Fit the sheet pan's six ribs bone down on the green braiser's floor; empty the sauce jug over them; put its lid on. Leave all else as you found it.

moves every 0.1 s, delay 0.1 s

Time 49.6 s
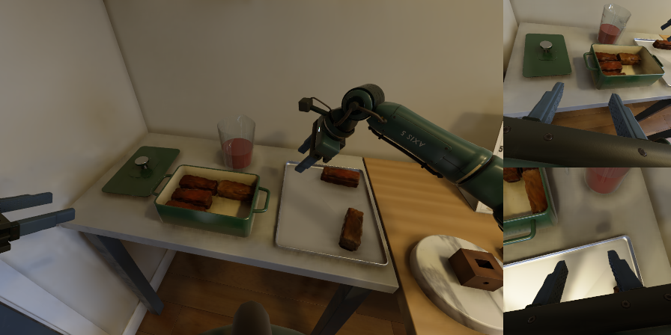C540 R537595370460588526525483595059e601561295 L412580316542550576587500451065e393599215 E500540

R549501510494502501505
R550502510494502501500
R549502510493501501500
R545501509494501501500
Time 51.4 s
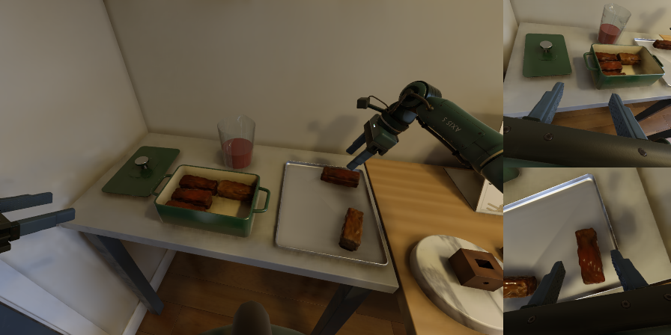C540 R569604378459590513530500595067e599560297 L412580316542550576587500451065e393599215 E500540

R495523502
R498517501
R499513501
R500508500
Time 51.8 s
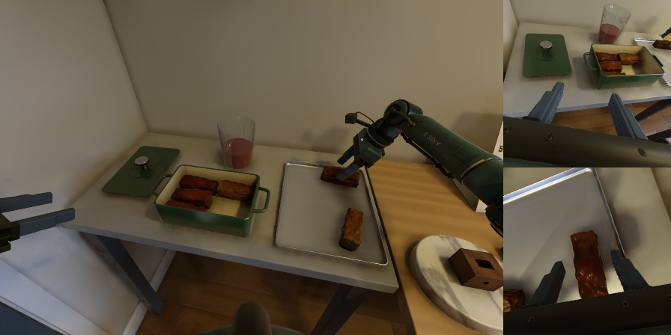C540 R566613379459590513530500595067e597563297 L412580316542550576587500451065e393599215 E500540

hold
hold
R500499500500500500460
R500499500500500500460
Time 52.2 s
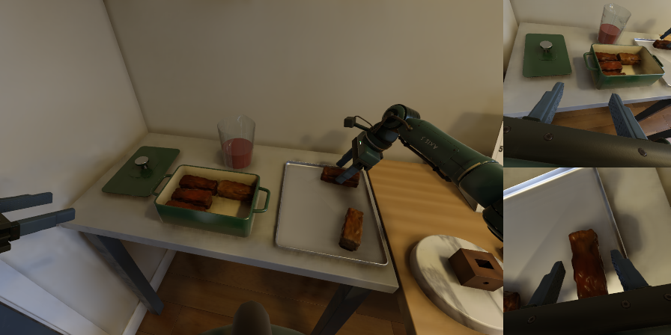C540 R566615379459590513530500595067e597564297 L412580316542550576587500451065e393599215 E500540

R500500500500500500460
R500500500500500500460
R500500500500500500460
R500500500500500500490
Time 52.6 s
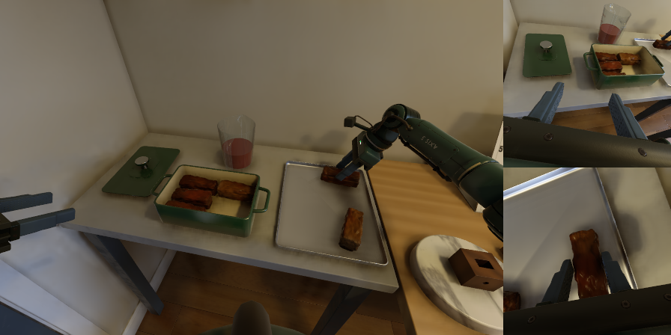C540 R566615379459590513530500595040e597564297 L412580316542550576587500451065e393599215 E500540

R500500500500500500490
R500500500500500500490
R500500500500500500490
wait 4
R500490500
R500478500
